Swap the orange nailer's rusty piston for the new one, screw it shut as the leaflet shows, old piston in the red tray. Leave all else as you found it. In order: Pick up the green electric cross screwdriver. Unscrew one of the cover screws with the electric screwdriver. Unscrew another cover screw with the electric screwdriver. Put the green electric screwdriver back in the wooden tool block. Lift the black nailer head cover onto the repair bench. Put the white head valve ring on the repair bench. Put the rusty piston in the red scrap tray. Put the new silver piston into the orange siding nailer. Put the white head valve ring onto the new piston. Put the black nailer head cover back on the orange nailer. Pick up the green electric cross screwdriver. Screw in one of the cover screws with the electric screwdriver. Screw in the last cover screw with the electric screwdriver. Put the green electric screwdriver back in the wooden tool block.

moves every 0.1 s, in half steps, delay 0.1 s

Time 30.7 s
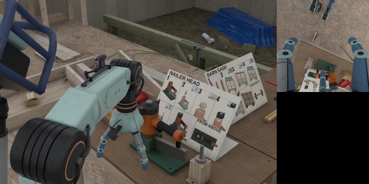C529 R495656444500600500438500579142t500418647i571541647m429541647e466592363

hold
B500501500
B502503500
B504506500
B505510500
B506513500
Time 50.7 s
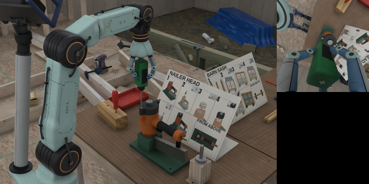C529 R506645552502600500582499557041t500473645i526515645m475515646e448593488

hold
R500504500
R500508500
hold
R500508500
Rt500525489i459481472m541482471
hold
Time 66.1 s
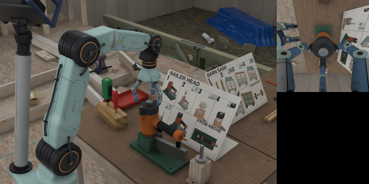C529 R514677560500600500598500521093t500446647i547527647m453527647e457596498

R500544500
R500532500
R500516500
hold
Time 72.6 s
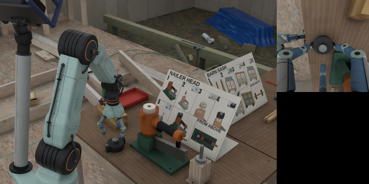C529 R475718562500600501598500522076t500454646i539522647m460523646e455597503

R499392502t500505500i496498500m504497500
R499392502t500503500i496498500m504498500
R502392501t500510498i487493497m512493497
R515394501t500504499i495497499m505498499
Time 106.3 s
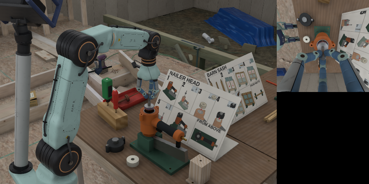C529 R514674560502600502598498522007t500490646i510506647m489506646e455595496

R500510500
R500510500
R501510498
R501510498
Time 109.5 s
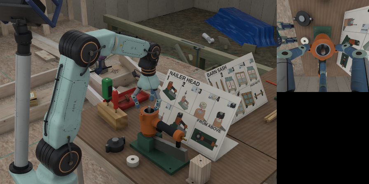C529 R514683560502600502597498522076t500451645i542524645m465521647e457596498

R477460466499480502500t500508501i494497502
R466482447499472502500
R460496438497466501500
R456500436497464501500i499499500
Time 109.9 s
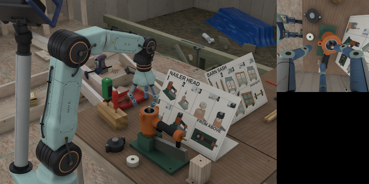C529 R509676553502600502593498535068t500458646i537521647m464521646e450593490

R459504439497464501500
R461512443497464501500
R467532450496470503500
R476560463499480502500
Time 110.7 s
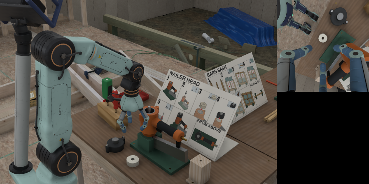C529 R496697534500600500574500568066t500459646i536521647m464521646e440591481

R500604500
R500600500
R500590500501500498500
R500570500
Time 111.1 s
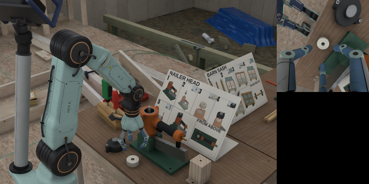C529 R496720534500600499574501568066t500459646i536521647m464521646e452594491

R498548499
R498526499
R500512500
hold
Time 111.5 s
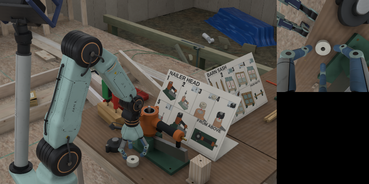C529 R496729534500600500574500568066t500459646i536521647m464521646e458597498

hold
hold
R500510500
R500522500
R499534502
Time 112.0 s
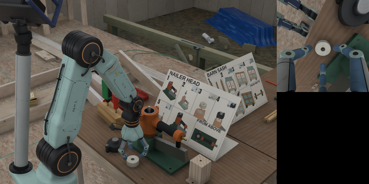C529 R496730534500600500574500568066t500459646i536521647m464521646e459597498

R497542501
R500536500
R500526500
R500514500
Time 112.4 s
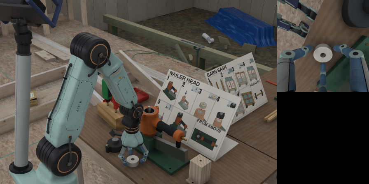C529 R496738534500600500574500568066t500459646i536521647m464521646e465600504

hold
hold
Rt500505500i495498500m504498500
hold
Ri496497500
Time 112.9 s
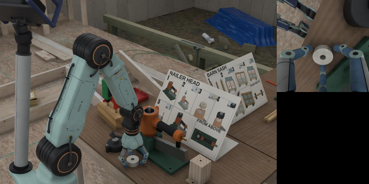C529 R496740534500600500574500568065t500460646i535520647m465521646e466601505

Rt500505500i496497500m503498500
Ri496497500m503498500
Rt500505500i495497500m504498500
Rt500505500i495497500m503498500
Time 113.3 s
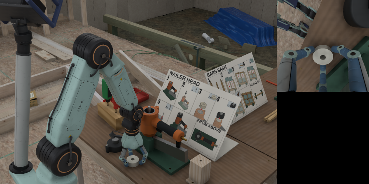C529 R496740534500600500574500568053t500466646i530517647m469518646e466601505

Rt500501500i499500499m499500500
Rt500505498i493496497m506496498
Rt500510497i487492495m513492496
Rt500513495i483489493m518490494
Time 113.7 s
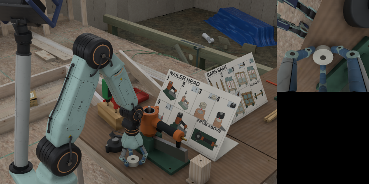C529 R496740534500600500574500568050t500468646i528516646m470517646e466601505

hold
hold
R500488500
R500472500t500512496
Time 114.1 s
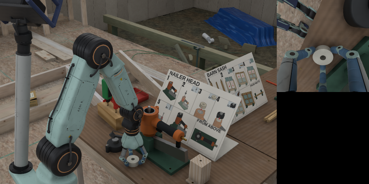C529 R496740534500600500574500568048t500469646i527516646m471517646e466601505

R500448500
R500426500
R500410500
R500400500
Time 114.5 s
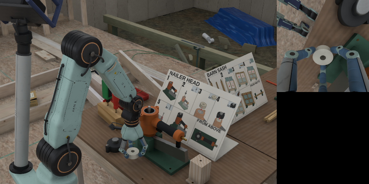C529 R496729534500600500574500568048t500469646i527516646m471517646e458597498

R500398500
R499398502
R501396503
R502396501
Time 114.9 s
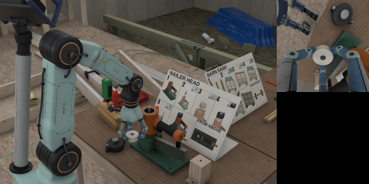C529 R496707534501600500574499568048t500469646i527516646m471517646e445592485

R503398504
R505402507499502502500
R517422524499512502500
R529446541499524502500
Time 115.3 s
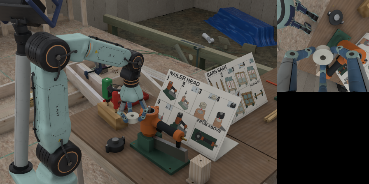C529 R496682535500600500575499566048t500469646i527516646m471517646e437591478

R538472554499530502500
R541492561500534500500
R543500562500536500500
R543500562500536500500
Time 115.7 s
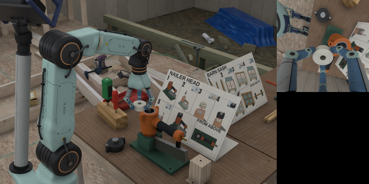C529 R505676547500600500589500546048t500469646i527516646m471517646e445592485

R540502560501534498500
R534506553501530498500
R523518534503520499500
R513530518
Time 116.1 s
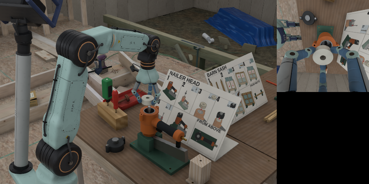C529 R513677559500600499597500524048t500469646i527516646m471517646e455595496

R505526507501502498500
R500516500
R498508499
hold
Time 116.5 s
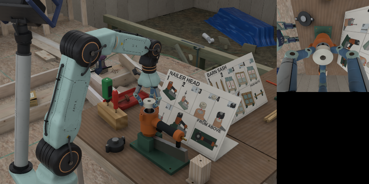C529 R514682560500600500598500522048t500469646i527516646m471517646e457597498

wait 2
R500504500
R500510500
R502512501
R502510501
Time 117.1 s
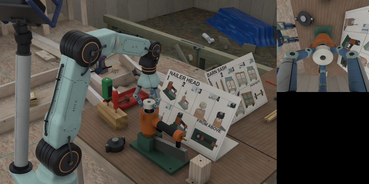C529 R514683560500600500598500522048t500469646i527516646m471517646e458597499

R500510500
R498510499i485490494m516492494
R500510500
R500510500
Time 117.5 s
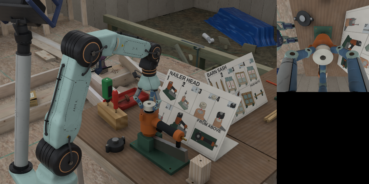C529 R514686561500600500598500522048t500469646i527516646m471517646e458597499

R500512500
R500512500
R500510500
R501508498
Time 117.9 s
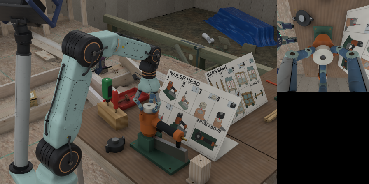C529 R514688561500600500598500522048t500469646i527515646m471517646e459597500

R500500500
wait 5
Ri485492495m514491495
Rt500506498i493496498m507496498
Rt500499500i501500500m500500501
Rt500497500i502501500m498501500
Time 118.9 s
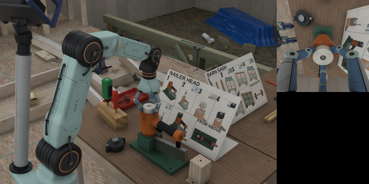C529 R514689561500600500598500522049t500468646i528516646m471517646e459597500

Rt500496500i504502500m497502500
Rt500496500m497502500
hold
Rt500498500i502502500
Rt500498500m499500500
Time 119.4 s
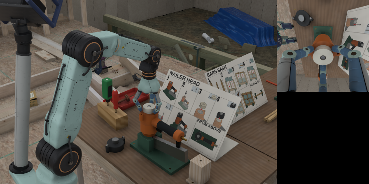C529 R514689561500600500598500522058t500463646i532518646m468519646e459597500

R500494500m499500500
R500486500i501501500
R500470500
R500452500t500498500i502501500m498501500
R482446500t500486500i512507500m488507500
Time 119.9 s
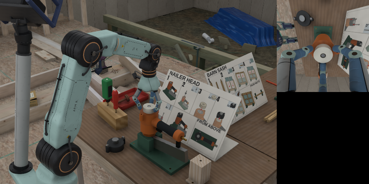C529 R514685561500600500598500522061t500462646i533519646m467519646e458597499

R454452502t500484500i514508500m486508500
R427468504499500502500
R407488503t500494500
R397500505
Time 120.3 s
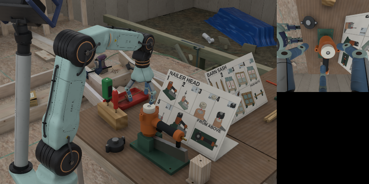C529 R505675561500600500598500522089t500447646i545526647m455526646e453594494

R397506505
R407526503
R420552503
R445576502
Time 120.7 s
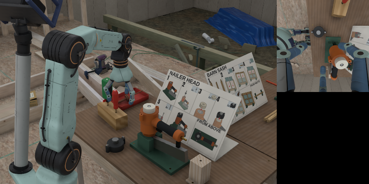C529 R483678562501600500598499522093t500445646i547527646m453527646e447592486

R472594502
R493602501
R498604499
R500602500
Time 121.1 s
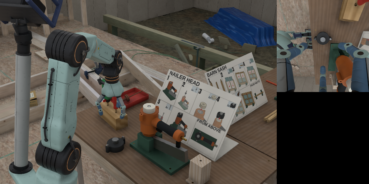C529 R475694562500600499598500522093t500445646i547527646m453527646e449593491

R500598500
R499586497
R499566497
R500542500
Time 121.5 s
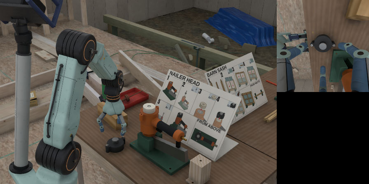C529 R475718562499600499598501522093t500445646i547527646m453527646e454597502

R500522500
R500510500
hold
hold
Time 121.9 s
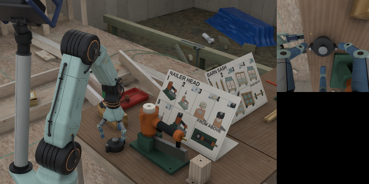C529 R475725562500600500598500522093t500445646i547527646m453527646e456599506

R500502500
R500514500
R500526500
R500542500
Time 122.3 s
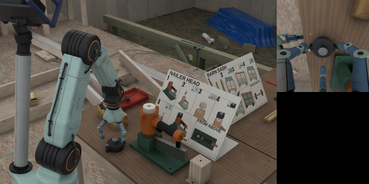C529 R475727562500600500598500522093t500445646i547527646m453527646e456599507

R500552500
R500546500
R498532499
R498518499
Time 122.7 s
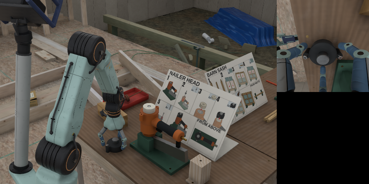C529 R475737562500600499598501522093t500445646i547527646m453527646e460603514

hold
hold
Rt500506500i495497500m505497500
hold
hold
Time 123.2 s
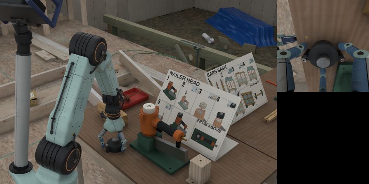C529 R475738562500600500598500522092t500446646i547527646m454527646e460604516

Rt500505500i496497500m504497500
Rt500505500i496498500m504497500
Ri496498500m500500501
Rt500505500i496498500
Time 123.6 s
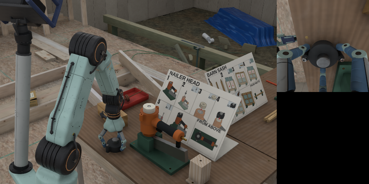C529 R475738562500600500598500522079t500453646i541523646m458524646e460604516

Rt500502500m504498500
Rt500509499i488493498m513492498
Rt500515497i480489495m521488495
Rt500517496i478487494m523487494
Rt500517496
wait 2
R500486500
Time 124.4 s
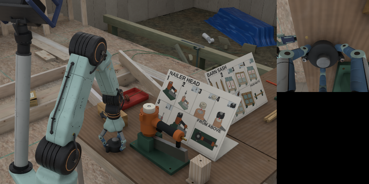C529 R475738562500600500598500522074t500457646i539522646m460523646e460604516

R502470501
R500444500
R500418500
R500400500
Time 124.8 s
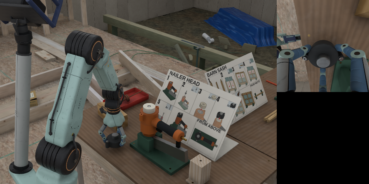C529 R475729562500600500598500522074t500457646i539522646m460523647e458601511

R500394500500500500500
R502394501
R502390501
R500392500
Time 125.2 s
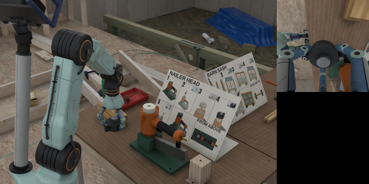C529 R475709562500600501598500522074t500457646i539522646m460523647e452595496

R502392501
R511394501
R524402501
R554422500
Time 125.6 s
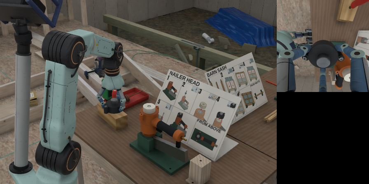C529 R477682562500600501598500522074t500457646i539522646m460523646e447592485

R584450497
R602476497
R606494497
R606500494
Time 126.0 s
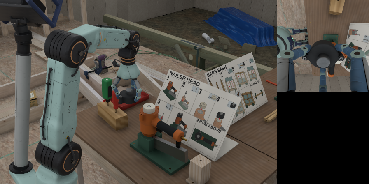C529 R495673561499600500598501522074t500457646i539522646m460523646e448593488

R599504493
R571522497
R538538499501502498500
R513532500
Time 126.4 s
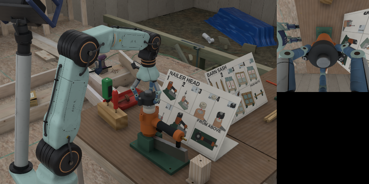C529 R513676560499600500598501522074t500457646i539522646m460523646e456596497

R503516499
R500506500
hold
hold
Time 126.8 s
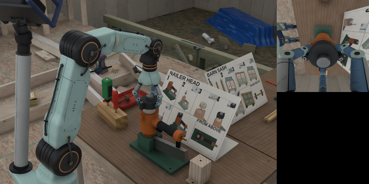C529 R514680560499600501598500521074t500457646i539522646m460523646e457596498

hold
R498502499
R498506499499498497500
R500508500
R499510502
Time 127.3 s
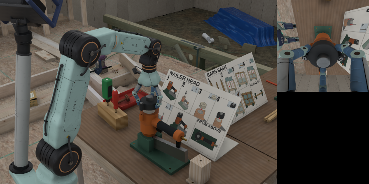C529 R514681560500600500598500522074t500457646i539522646m460523646e457596498

R498510499
R498510499
R500510500
R500510500
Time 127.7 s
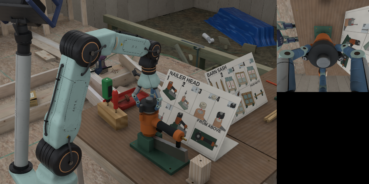C529 R514683560501600500598499522074t500457646i539522646m460523646e457597498

R501508498i479487494
R501508498
R500510500
R500510500
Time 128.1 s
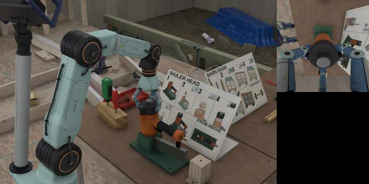C529 R514686560501600500598499522074t500457646i539522646m460523646e458597499

R500508500
R500504500
R500498500
hold
hold
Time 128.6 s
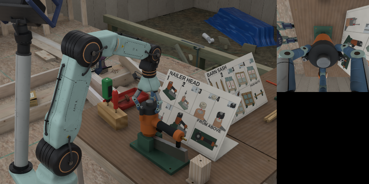C529 R514687560500600500598500522074t500457646i539522646m460524646e458597499

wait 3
R500500500t500514497i481488495m519488496
Rt500507499i491495499m509495499
Rt500499500i501500500m499500500
Rt500497500i502501500m498501500
Rt500496500i504502500m496502500
Rt500493500i505503500m495503500
Ri504503500
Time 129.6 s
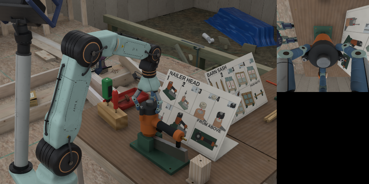C529 R514687560501600500598499522081t500453646i542523646m457525647e458597499

Rm499501500
hold
R500492500m501499500
R500480500
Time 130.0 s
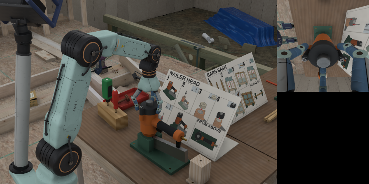C529 R514687560501600500598499522088t500448646i545526646m454527647e458597499

R500458500
R499436502t500503500i498499500m502499500
R488434516500498500500t500507500i494497500m506496500
R470448539499494502500t500506500i493496500m507496500
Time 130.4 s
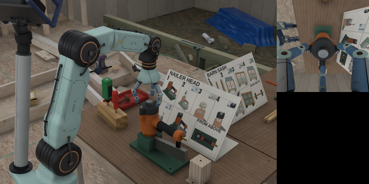C529 R513676561501600500598499522086t500449646i545525646m455526647e457596497

R455472560499490502500t500505500i495498500m504498500
R446494573500488500500t500505500i496498500m504498500
R440502580500486500500i496498500m504498500
R438504581502486501500t500505500i492495499m508495499
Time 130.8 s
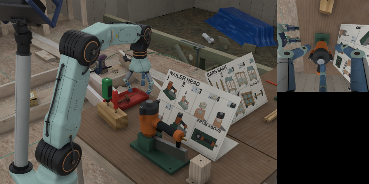C529 R503671574501600500595499530072t500456646i538522646m461522647e456597501

R439506579502486501500t500501500i499499500m501499500
R439504579502486501500t500505500i495497499m506497499
R439504582502486501500t500500501i502501500m499501500
R439506582502486501500t500499500
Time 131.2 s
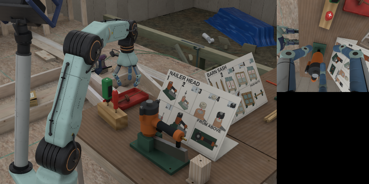C529 R489671592501600500592499540062t500461646i534519646m466519646e457600510

R438506581502486501500t500498500i502501501
R439504579501486503500
R439504579501488503500
R440506580500488500500
